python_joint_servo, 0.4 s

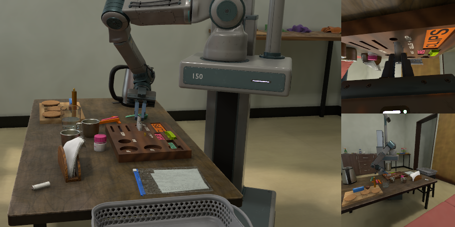R joints 85 90 -43 103 81 95 -26, 2 -317 68, 79 20 -58, -31 95 -9, 13. Torso joints 437. Base. Camera 1535 203 512, -94 -24 -26, -26 96 4
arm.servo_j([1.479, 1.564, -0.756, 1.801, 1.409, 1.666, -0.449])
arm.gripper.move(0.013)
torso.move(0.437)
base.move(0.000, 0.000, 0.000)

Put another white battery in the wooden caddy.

arm.servo_j([1.471, 1.572, -0.759, 1.779, 1.403, 1.664, -0.396])
arm.gripper.move(0.007)
